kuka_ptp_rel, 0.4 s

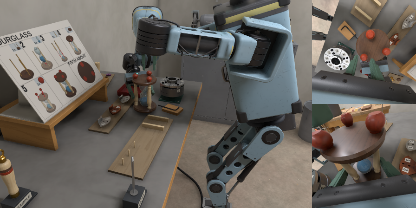R joints 89 8 -85 60 -46 70 -89, 457 104 71, -51 72 -48, 82 57 -1, 88. L joints 120 27 -92 108 -81 90 4, 432 78 196, 1 0 -100, 97 24 1, 34. Torso joints 460. Base. Camera 198 1089 559, 17 -87 -47, -98 -20 1

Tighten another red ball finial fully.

R: PTP_REL {A1 0.00, A2 0.02, A3 0.00, A4 0.05, A5 0.00, A6 -0.02, A7 0.02}
R: GRIP(80.9)
L: PTP_REL {A1 -2.04, A2 0.12, A3 -1.33, A4 0.60, A5 -2.44, A6 -1.65, A7 0.35}
